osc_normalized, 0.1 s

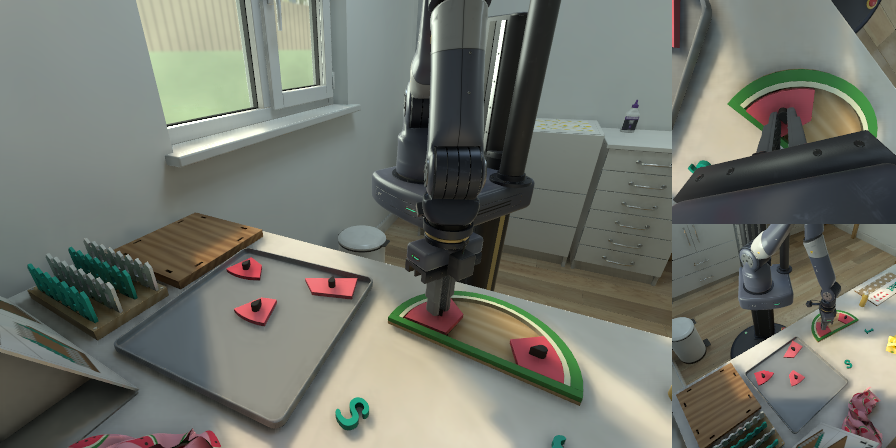R 304 307 836, 0 1 -100, -100 4 0, 12. Base. Camera 661 620 1209, -43 -79 -44, -87 50 -4

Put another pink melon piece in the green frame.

[0.005, -0.007, -0.005, 0.000, 0.000, 0.000, 0.99, 0.000, 0.000, 0.000]
